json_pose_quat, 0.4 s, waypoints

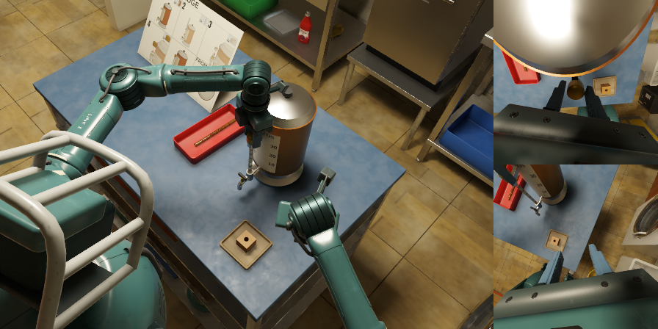R 452 -99 321, 33 26 -91, 62 -78 1, 49. L 554 183 249, 0 1 -100, -25 -97 -1, 37. Base. Camera 76 -329 1120, 39 43 -82, 77 -64 3
{"right": {"position": [0.452, -0.099, 0.321], "rotation": [0.069, -0.922, -0.322, -0.205], "gripper": 0.049}, "left": {"position": [0.554, 0.183, 0.249], "rotation": [0.003, -0.992, 0.124, 0.000], "gripper": 0.037}, "base": [0.000, 0.000, 0.000]}

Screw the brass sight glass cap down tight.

{"right": {"rotation": [0.069, -0.921, -0.323, -0.205]}, "left": {"position": [0.555, 0.183, 0.249], "rotation": [0.003, -0.948, -0.319, 0.000]}}
